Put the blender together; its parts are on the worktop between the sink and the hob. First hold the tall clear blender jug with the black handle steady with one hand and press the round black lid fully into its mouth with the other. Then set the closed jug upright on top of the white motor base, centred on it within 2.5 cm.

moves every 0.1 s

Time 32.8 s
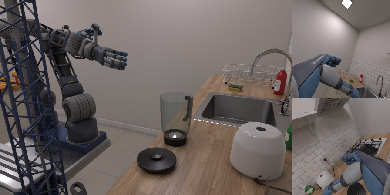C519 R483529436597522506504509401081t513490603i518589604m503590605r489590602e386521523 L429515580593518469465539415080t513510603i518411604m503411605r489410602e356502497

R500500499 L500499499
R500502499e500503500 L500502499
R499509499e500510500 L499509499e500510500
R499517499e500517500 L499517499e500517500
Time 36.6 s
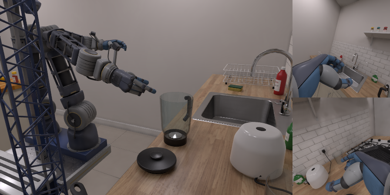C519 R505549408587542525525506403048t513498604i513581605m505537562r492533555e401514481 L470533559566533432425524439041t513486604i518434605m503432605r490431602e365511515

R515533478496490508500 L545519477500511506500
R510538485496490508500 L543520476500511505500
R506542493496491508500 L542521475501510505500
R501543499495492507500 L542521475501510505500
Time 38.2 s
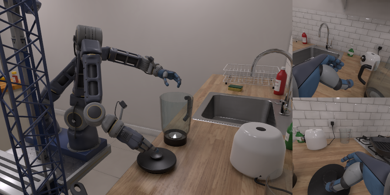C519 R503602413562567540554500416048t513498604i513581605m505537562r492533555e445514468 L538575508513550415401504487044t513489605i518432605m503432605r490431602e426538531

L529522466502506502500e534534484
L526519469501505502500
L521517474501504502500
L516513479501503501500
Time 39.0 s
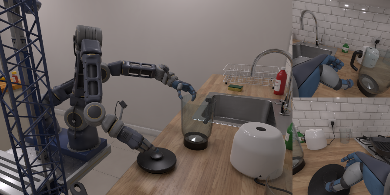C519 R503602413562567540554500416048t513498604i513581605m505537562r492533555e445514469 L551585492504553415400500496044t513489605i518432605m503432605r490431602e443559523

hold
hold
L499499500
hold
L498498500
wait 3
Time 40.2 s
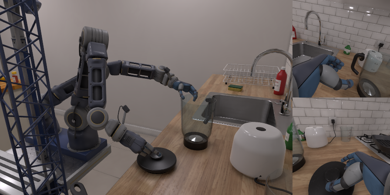C519 R505609415562567540555500416048t513498604i513581605m505537562r492533555e452516467 L554585491512548413401500486044t513489605i518432605m503432605r490431602e442557522

R509519506 L512501488491485498500
R507513504 L513501487491485498500
R503507502 L513501487491485497500
R500502501 L514502486491484496500
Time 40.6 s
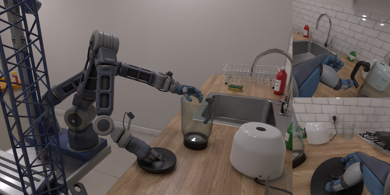C519 R509615417562567540555500416048t513498604i513581605m505537562r492533555e460520465 L561586485533535412406500465044t513489605i518432605m503432605r490431602e441555520

L516503481493486497500e506509491
L518505474495490498500
L517506470497494498500
L515506473
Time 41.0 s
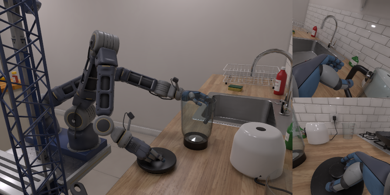C519 R509615418562567540555500416048t513498604i513581605m505537562r492533555e460520466 L569588476548526416413500450044t513489605i518432605m503432605r490431602e445562514

L511504478
L508503484
L504501491
hold
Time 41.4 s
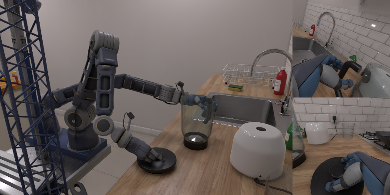C519 R509615418562567540555500416048t513498604i513581605m505537562r492533555e460520466 L573590468548526416413500450044t513489605i518432605m503432605r490431602e448570507

L499498500
hold
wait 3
Rt500505500i500494500 Lt500495500i500505500m500505500r500505500
hold
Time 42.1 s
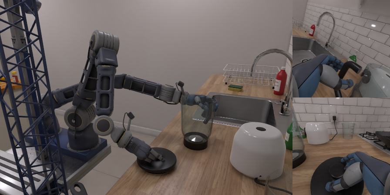C519 R509615417562567540554500416046t513499604i513579605m505537562r492533555e460520465 L573590468548526416413500450042t513488605i518433605m503433605r490433602e448570507

Rt500505500i500494500 Lt500495500i500505500m500505500r500505500
Rt500505500i500494500 Lt500495500i500505500m500505500r500505500
Rt500505500i500494500 Li500505500m500505500r500505500
Ri500494500 Lt500496500i500505500m500505500r500505500
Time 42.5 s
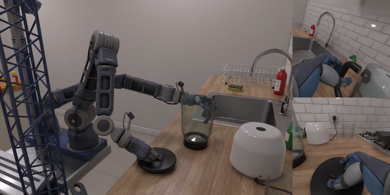C519 R509615417562567540554500416036t513506604i513571605m505537562r492533555e460520466 L573590468548526416413500450029t513482605i518440605m503440605r490439602e448570507

Rt500504500i500495500 Lt500495500i500505500m500505500r500505500
Rt500499500i500499500 Li500505500m500505500r500505500
Rt500503500i500496500 Lt499495500i500505500m500505500r500506500
Rt500507500i501493500m500500497r500500498 Lt499495500i500505500m500505500r500506500
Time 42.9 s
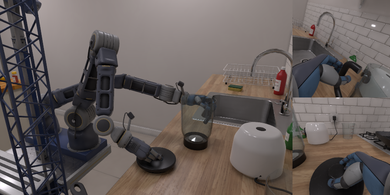C519 R509615417562567540554500416034t513506604i513569605m505537562r492533555e460520466 L573590468548526416413500450018t513477605i518446605m504446605r490446602e448570507

Lt500495500i500505500m500505500r500506500
Rt500508500i500492500r500500497 Lt500495500i500506500m500505500r500506500
Ri500492499m500500497 Li500506500m500505500r500500499
Rr500500498 Lt500499500i500506500m500500499
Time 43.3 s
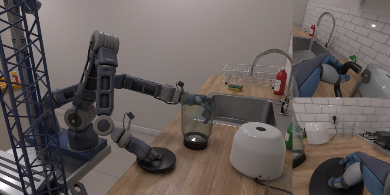C519 R509615417562567540554500416032t513508605i513568606m505537559r492533552e460520466 L574590469548526417413500450009t512474605i518452606m503451606r489449603e448570507

Rm500500497r500500498 Lt500496499i500503499m500502499r500503499
Lt501491498i500504498m500503499r500502499
Rm500500498r500501498 Lt501489497i500504498m500504499
hold
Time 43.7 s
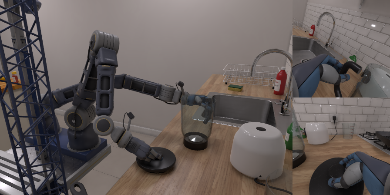C519 R509615417562567540554500416032t513507605i512567605m505537556r492534550e460520466 L573590468548526416413500450007t513472605i518454605m503452606r489449602e448570507

hold
hold
R499493499t501517498i502485498r500501500
R499486500t502529494i503473493
R500476501500501499500t503537490i504466489m500500499r500501499
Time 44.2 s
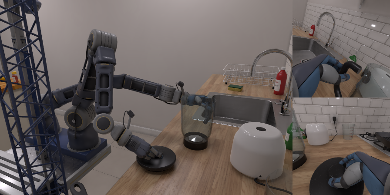C519 R509612417562567540554500416031t513509604i513567605m505537555r492535549e457518467 L573590468548526416413500450007t513472605i518454605m503452606r489449602e448570507

R501467502500503500500i504465488
R504458504500507500500t503536489i505464487m500501498r500501498
R507452506500510500500
R509449508501511500500t505535490i500463487
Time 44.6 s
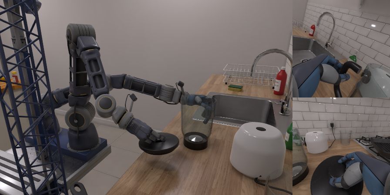C519 R511595419566567534546500411029t509511604i519567606m505538553r492536547e432511473 L573590469548526416413500450007t513472605i518454605m503452606r489449602e448570507

R509449508501512500500
R508457507500512500500t509535490
R507466506499511500500
R506470505499510500500e473506484 Li499504498r500501500
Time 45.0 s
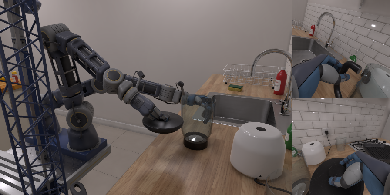C519 R516577422571567523530500405030t514510605i511567605m505538553r492536547e410512472 L573590469548526416413500450007t513472605i518454605m503452606r489449602e448570507

R508469507500511500500e480506484
R511466510500515500500e495502495 L499499499
R513467512500518500500
R515473513500519500500t501537489i506464488
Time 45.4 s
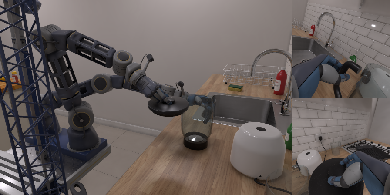C519 R521563426574567507509500400030t516510605i511567605m505538553r492536547e406513469 L573590468548526416413500450006t512472605i517454605m503452606r489448602e448570507

R516483513500519500500
R519493515500518500500
R525499518500515499500
R533502524500509499500
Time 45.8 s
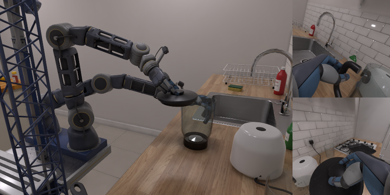C519 R530559433574567487483500402030t514510605i514567605m505538553r492536547e420511475 L573590468548526416413500450006t512472605i517454605m503452606r489448602e448570507

R537503527500504500500
R535503526
R530502522
R525501518
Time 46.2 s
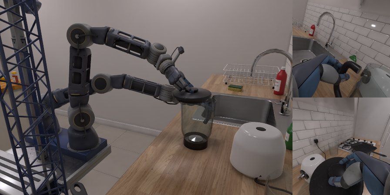C519 R546560444573567484479500402030t513510605i514567605m505538553r492536547e437512482 L574590468548526416413500450006t512472605i517454605m503452606r489448602e448570507

R519500514 Lm500504498
R513500510
R508499506
hold
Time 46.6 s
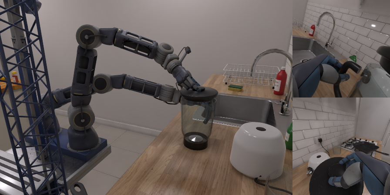C519 R553561449573567484479500402030t513510605i514567605m505538553r492536547e443513485 L574590468548526416413500450006t512472605i517454605m503452605r489449602e448570507

hold
hold
hold
hold
R498498498
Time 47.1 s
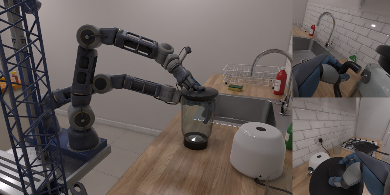C519 R553561450573567485479500402030t513510605i514567605m505538553r492536547e443513485 L574590468548526416413500450006t512472605i517454605m503452605r489449602e448570507

hold
R498498499
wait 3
R499499500501500500500
R499499502502500500500
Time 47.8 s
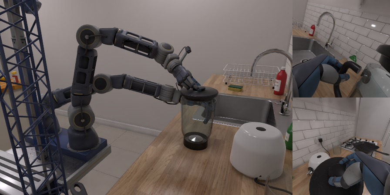C519 R553561449573567485479501402030t513510605i514567605m505538553r492536547e443513485 L574590468548526416413500450006t512472605i517454605m503452605r489449602e448570507

R499501502
R499502500
R498503499
R498504499
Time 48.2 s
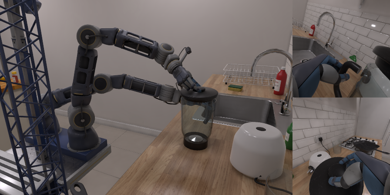C519 R553562450573567486479502402030t513510605i514567605m505538553r492536547e443513485 L574590468548526416413500450006t512472605i517454605m503452605r489449602e448570507

R498504499
R499504499
R499505499
R498505499
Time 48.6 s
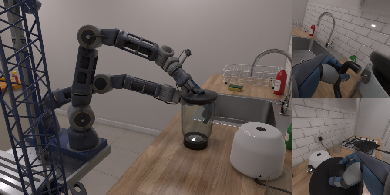C519 R553565450573567486479502402030t513510605i514567605m505538553r492536547e444513485 L574590468548526416413500450006t512472605i517454605m503452605r489449602e448570507

R498504500 Lt500492497i500503499
R499504500
R499506500500500501500
R499508500
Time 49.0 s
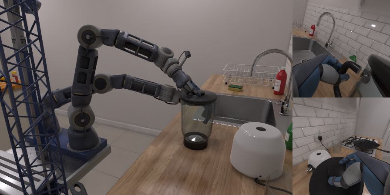C519 R552566450573567486479502402030t515510605i514567605m505538553r492536547e444513485 L573590468548526416413500450006t512472604i518454605m503452605r489449602e448570507

R499509499
R500510499
R500510499
R499511499
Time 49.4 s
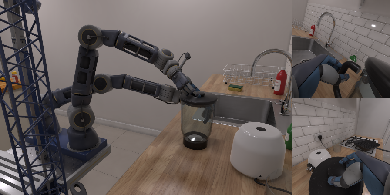C519 R552568450573567486479501402030t516510605i515566605m505538553r492536547e445513486 L573590469549526417414500450005t512471604i518454605m503452605r489448602e448570507

R499512498
R500513498
R500515498
R500499499500500500500 L499499499
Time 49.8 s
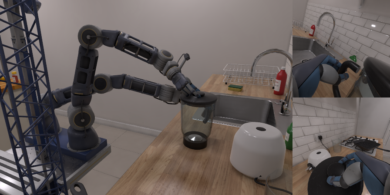C519 R552568451574566485480501402030t518509605i517566605m505538553r492536547e445513486 L573590469549526416413500450003t512469603i518454605m503453605r489448602e448570507

R500498498501500501500
hold
Lt500495499r501502500
hold
hold
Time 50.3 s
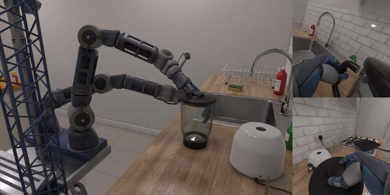C519 R552568450573566486480501402030t515509605i515566605m505538553r492536547e444513486 L573590468548526416413500450002t512469604i518455604m503454604r490449603e448570507

R500500498500501501500t501527494i501474493 Li500503499r500503499
R500499498t500508499i500492499
R499499498t501499500i501501500
R498499498t501497500i501504500
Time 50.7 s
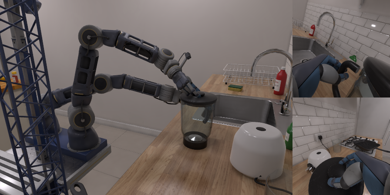C519 R553567450573567485479501402033t514507604i514566605m505538553r492536547e445513486 L574590469548526416413500450001t512469604i518456604m503454604r489449602e448570507

R499498498t501495500i501506500
R499497498t499491500i499512500m500499504r500499504
R498496499t499493500i499508500m500498506r500498505
R497494500t498498500i498504500m500499506r500498506
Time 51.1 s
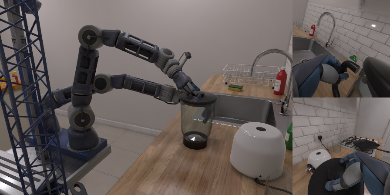C519 R553567450573567485479501402047t514498604i514577606m505537556r492535550e445513486 L574590469548526416413500450001t512469604i518456604m503454604r489450602e448570507

R494489501t499503500m500500505r500499504
R491484501r500500503
R493488500m500500502r500500502
R497495500 L499499499e501502505
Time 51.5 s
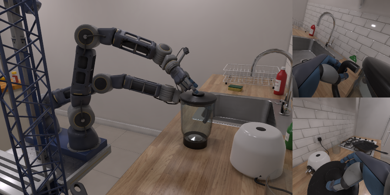C519 R550562450573567485479501402044t513500604i513577606m505537561r492534555e441512484 L574590469548526416413500450000t512468603i518456604m503454604r489450602e448570507

Rt499501500m500500501 Le501502507
R493492501501501500500 L498499501500499500500t502496499m500499500
R482479502500503500500 L496499503501497501500
R479465501500506499500 L493503505503496503500i500501500e497492517
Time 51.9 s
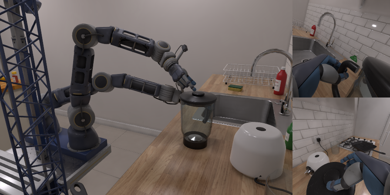C519 R547558451572567484477501403043t512501604i513577606m505537562r492534555e438512483 L573590469550527418414500448000t513468604i518456604m503454604r489450602e448569510

R484457498500509499500 L490504507504494503500e497494529
R489454496499512499500 L487498508505492502500m500501500e494491530
R489454495499515499500 L484494509505491503500t499497499
R488461494499516498500 L481495508506490504500i499502499
